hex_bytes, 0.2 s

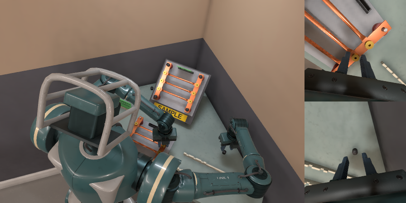R 394 1119 601, 0 100 1, 99 0 14, 36. L 75 1113 615, 0 100 1, 100 0 5, 28. Base. Camera 1178, 1 78 62, 100 -2 0

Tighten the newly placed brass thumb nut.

800800800800800800AC98007FA8087EF804269BF3800800800
